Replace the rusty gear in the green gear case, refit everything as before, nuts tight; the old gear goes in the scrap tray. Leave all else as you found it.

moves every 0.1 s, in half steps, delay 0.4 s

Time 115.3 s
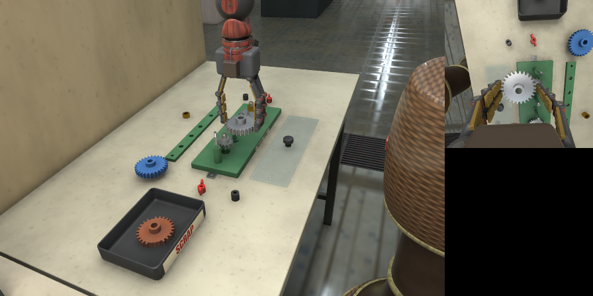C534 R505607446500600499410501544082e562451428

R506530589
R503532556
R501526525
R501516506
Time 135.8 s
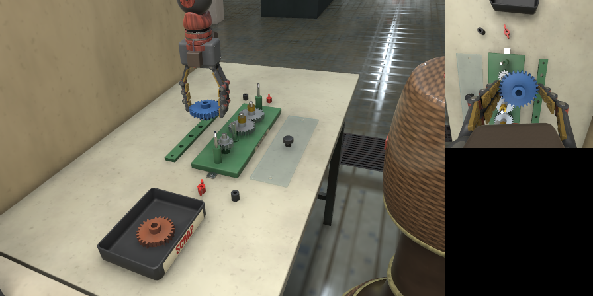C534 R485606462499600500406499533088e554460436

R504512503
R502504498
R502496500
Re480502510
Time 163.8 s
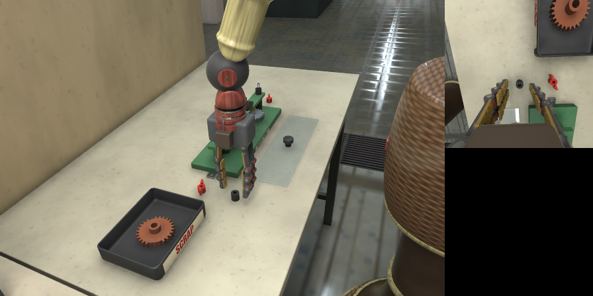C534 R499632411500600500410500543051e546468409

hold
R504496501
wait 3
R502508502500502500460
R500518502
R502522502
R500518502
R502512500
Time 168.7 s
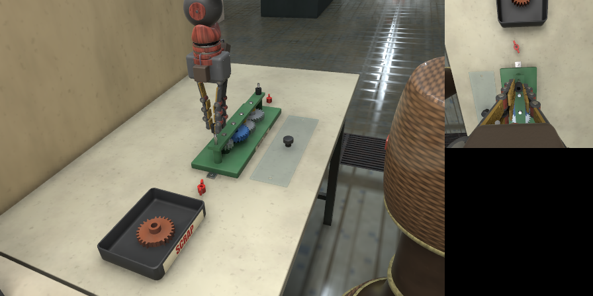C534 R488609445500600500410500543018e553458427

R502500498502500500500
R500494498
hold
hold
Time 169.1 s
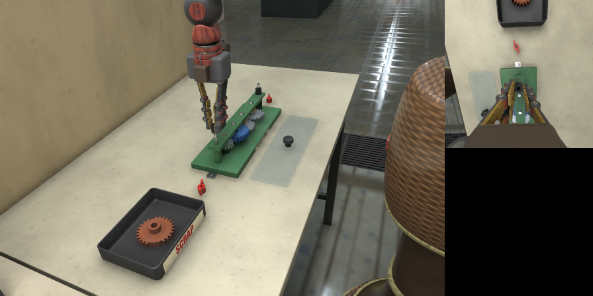C534 R488609445500600500410500543018e553459427

R506502501
R504506501
R504506501
R502502500
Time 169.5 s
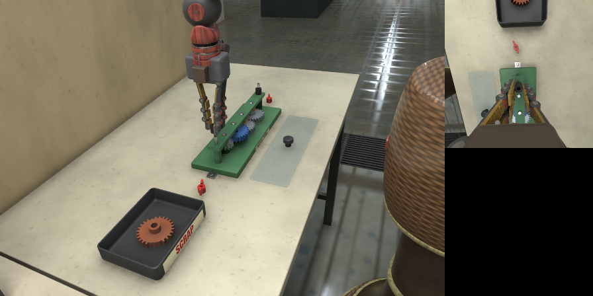C534 R488609444500600501410500544018e553458427

hold
hold
R502502500
R502510500
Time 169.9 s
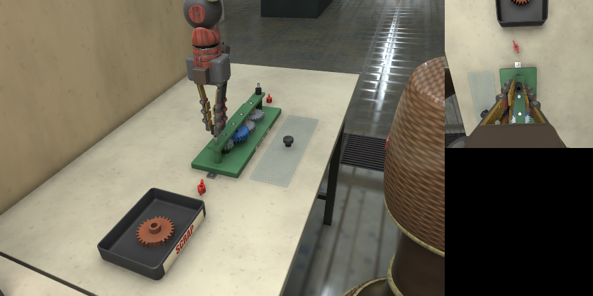C534 R488610444500600500410500543018e552459427

R504514501
R504512501
R504508501
hold
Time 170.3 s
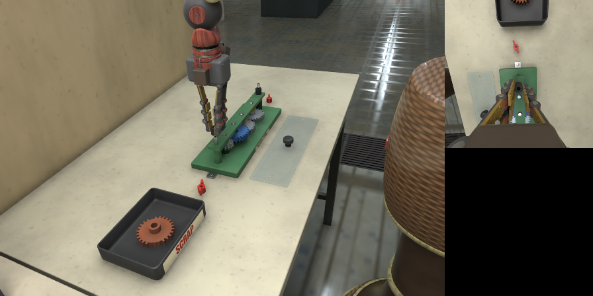C534 R488611444500600500410500543018e552459427

hold
R502502500
R502498498
hold
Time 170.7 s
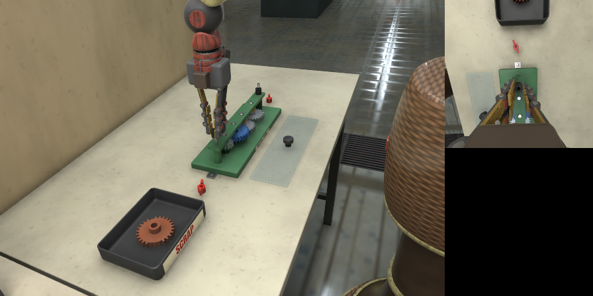C534 R488612444500600500410500543018e551461427

R505498497
R505498497
R505500497
R502502498
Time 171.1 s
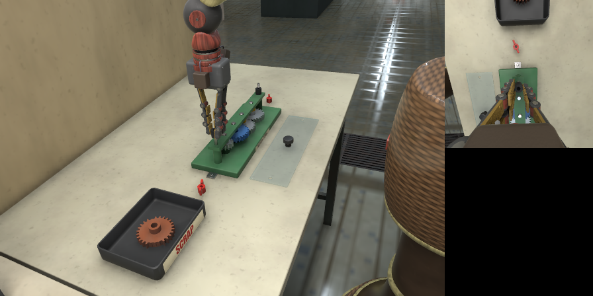C534 R488612444500600500410500543018e551461427

R502502500
R504502501
hold
hold
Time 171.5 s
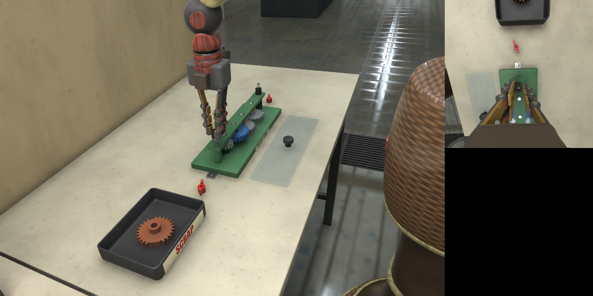C534 R488613444500600501410500543018e551461427

hold
R502512500500500500540
R502526500500500500540
R504524501498500500540
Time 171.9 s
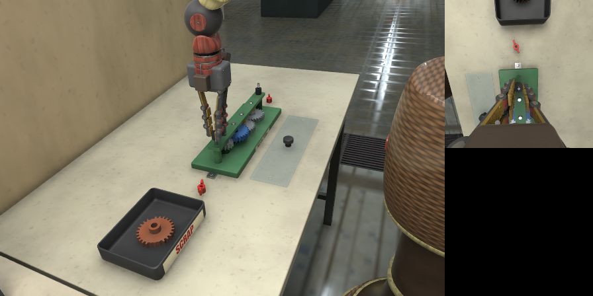C534 R488614444500600501410500543018e551461427

R502508500500500502540
R502496500500500502540
R504494499500500500539
hold
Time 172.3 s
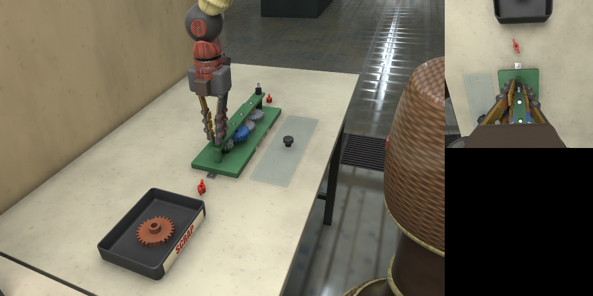C534 R488618444500600501410500543018e549463427

hold
hold
R502494500
R504476501
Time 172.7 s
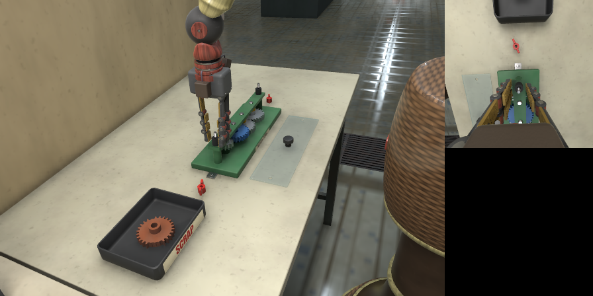C534 R488618444500600500410500543038e549464428

R504456501
R506440501
R515440505
R539450516
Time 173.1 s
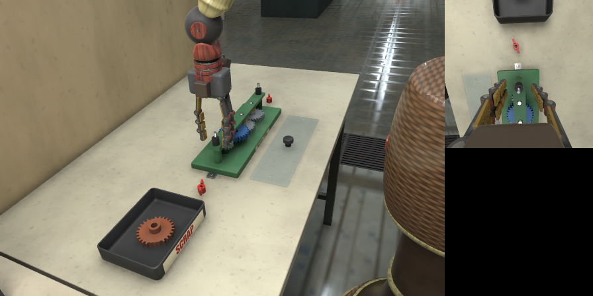C534 R488618444500600500410500543059e549464428

R572466527
R597480537
R608486541
R611494544
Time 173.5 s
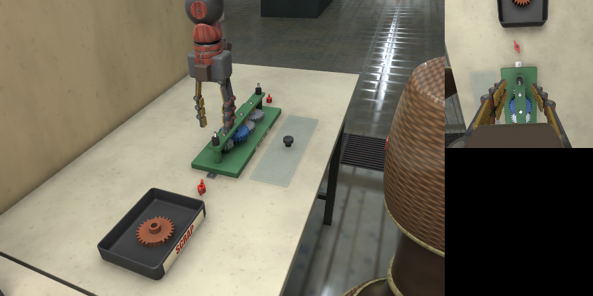C534 R489608444500600500410500543059e554457427

R609500543
R608514541500498498500
R604530540
R593554536
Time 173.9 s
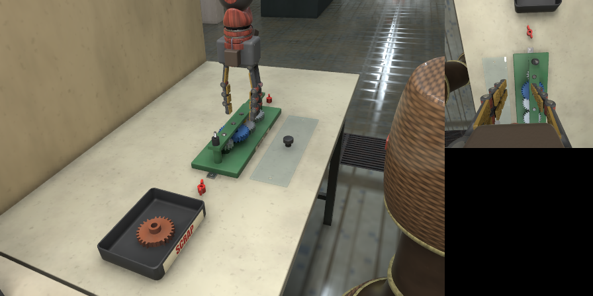C534 R509603452500600500410500543059e565449430

R576574528
R552584517
R527582510
R509562504
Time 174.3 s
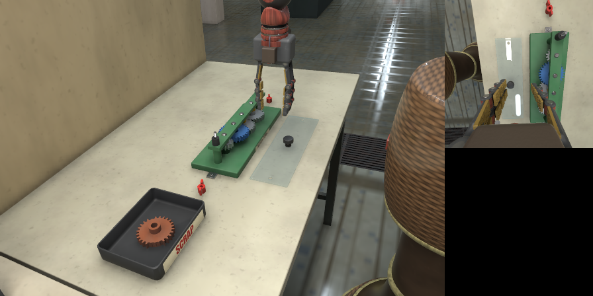C534 R528606459500600500410500543059e574446435

R506540501
R504518501
R504508499
R502502500
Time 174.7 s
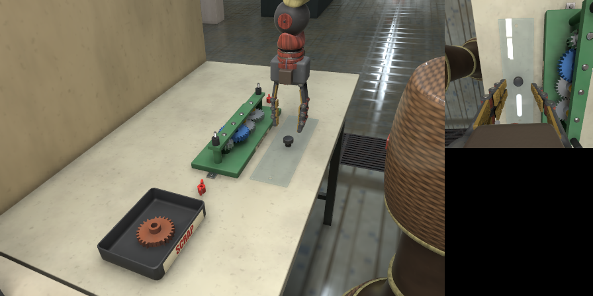C534 R539624464500600499410501543059e570455444

hold
hold
hold
R502508500500500500462
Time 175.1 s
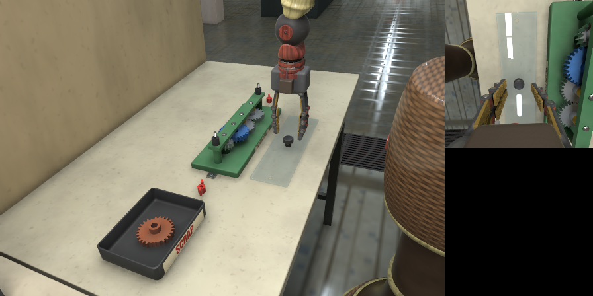C534 R539629463500600500410500543059e567460446

R502520500
R504528501
R502524500
R502514500
R502506500
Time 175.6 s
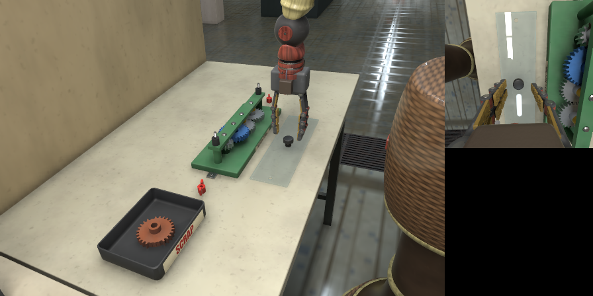C534 R539629464500600500410500543059e566461446

hold
hold
hold
hold
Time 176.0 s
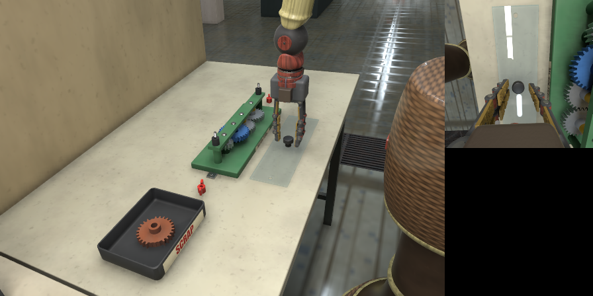C534 R539635464501600500410501543044e564465448

R502496500500500502491
hold
Re484498507
R502494500
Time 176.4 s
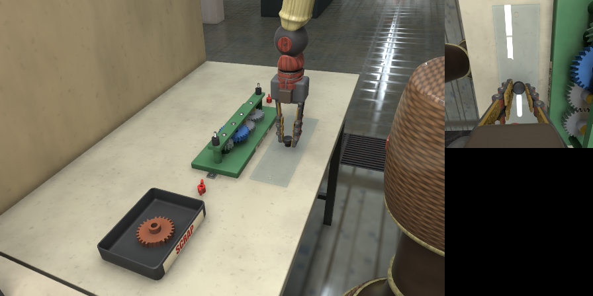C534 R539635464501600500410501543029e563466448

R502474500
R504450499
R500414502
R495392503
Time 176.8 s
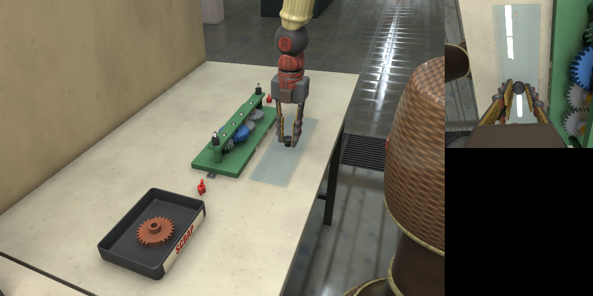C534 R539635464500600500410500543028e563465448

R483380511
R470382516
R447398528
R427418538
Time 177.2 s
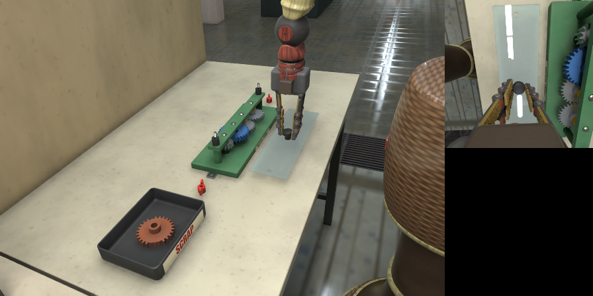C534 R539627464500600500410500543028e568458446

R408452548
R397480552
R404506547
R418514540
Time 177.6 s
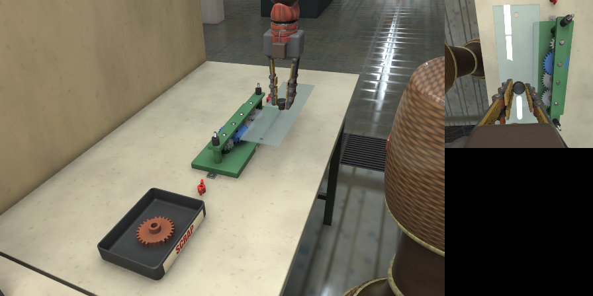C534 R532604467499600500410500543028e577444439

R452522525
R479522512
R500518502
R504508501
